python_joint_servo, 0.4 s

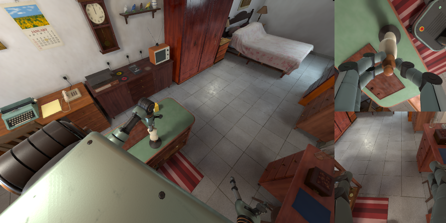R joints -52 0 126 -39 -18 135, 329 -298 304, 85 -18 -50, -23 -97 -3, 126, tips 0 -75 146, 12 74 147, -12 74 147. L joints -1 22 106 24 -103 40, 406 318 280, 0 0 -100, -83 -55 0, 12, tips 0 15 145, 12 -15 146, -12 -15 146. Torso joints 890. Base. Head 30 52. Camera 116 13 967, 53 32 -78, 50 -87 -1
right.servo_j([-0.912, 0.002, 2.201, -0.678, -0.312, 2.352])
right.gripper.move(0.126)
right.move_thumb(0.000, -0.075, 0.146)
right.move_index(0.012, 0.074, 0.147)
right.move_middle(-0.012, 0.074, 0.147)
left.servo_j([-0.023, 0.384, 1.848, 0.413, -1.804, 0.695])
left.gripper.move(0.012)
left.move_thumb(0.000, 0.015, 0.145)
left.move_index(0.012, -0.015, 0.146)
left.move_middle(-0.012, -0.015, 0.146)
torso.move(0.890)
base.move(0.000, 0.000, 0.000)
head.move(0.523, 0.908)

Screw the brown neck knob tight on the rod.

right.servo_j([-0.912, 0.003, 2.200, -0.680, -0.312, 2.354])
left.servo_j([-0.024, 0.387, 1.847, 0.412, -1.805, -0.238])
left.gripper.move(0.000)
left.move_thumb(0.000, 0.006, 0.142)
left.move_index(0.012, -0.009, 0.144)
left.move_middle(-0.012, -0.010, 0.144)
